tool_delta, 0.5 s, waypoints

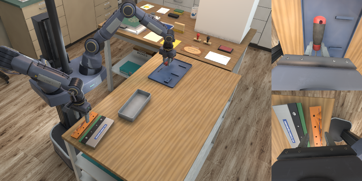R -280 928 822, 1 100 0, -89 1 45, 55. L 228 942 1364, 3 100 4, 81 1 -58, 26. Camera 996, 0 66 75, 100 -1 0

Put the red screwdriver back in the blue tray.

R500500500 L507500514499500500474
